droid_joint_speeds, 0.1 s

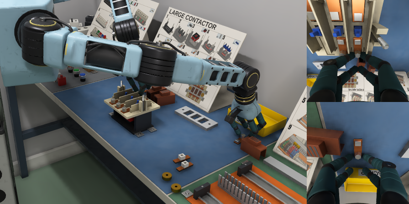R joints 84 34 -105 52 -80 55 81, 661 -283 26, 28 13 -95, -41 91 0, 22, tips 19 -19 131, 19 19 131, -19 18 131, -19 -19 131. L joints 103 6 -109 106 -98 78 -152, 398 -33 96, 27 9 -96, -29 96 0, 8, tips 19 12 131, 19 -13 131, -19 -6 129, -19 7 129. Torso joints 719. Base. Camera 9 -1178 681, 31 83 -47, 94 -34 3

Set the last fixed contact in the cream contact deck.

[0.00, 0.00, 0.00, 0.00, 0.00, 0.00, 0.00, 0.86, 0.000, 0.059, 0.000, 0.000, -0.053, 0.000, 0.000, -0.047, 0.004, 0.000, 0.052, 0.000, 0.00, 0.00, 0.00, 0.00, 0.00, 0.00, 0.00, 1.00, 0.000, 0.020, 0.009, 0.000, -0.047, 0.014, 0.000, -0.018, 0.001, 0.000, 0.019, 0.001, 0.000, 0.000, 0.000, 0.00]
